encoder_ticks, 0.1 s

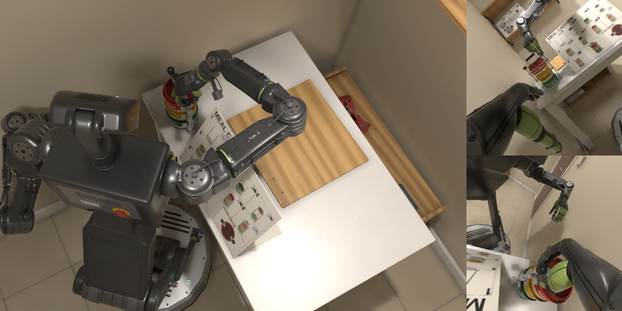R joints 91 42 -101 102 122 -59 -65, 394 -83 225, -1 0 -100, -39 92 0, 19, tips 15 30 124, 24 63 125, 6 64 126, -10 42 56, -22 42 51. L joints -34 12 38 133 86 -85 -65, 234 252 144, 21 -31 -93, -55 75 -37, 96, tips 15 12 123, 21 -106 124, 4 -106 125, -13 -107 122, -28 -104 102. Torso joints 468. Base. Camera -356 -372 1650, 39 6 -92, 24 -97 4
3082,2522,894,3211,3440,1373,1308,19,15,30,124,24,63,125,6,64,126,-10,42,56,-22,42,51,1657,2190,2485,3559,3028,1081,1303,96,15,12,123,21,-106,124,4,-106,125,-13,-107,122,-28,-104,102,468,0,0,2048

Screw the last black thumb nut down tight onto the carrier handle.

3082,2523,894,3211,3440,1372,1308,21,15,27,124,24,65,126,6,66,126,-10,42,57,-21,41,51,1657,2189,2484,3559,3028,1081,1303,96,15,12,123,21,-106,124,4,-106,125,-13,-107,122,-28,-104,102,468,0,0,2048
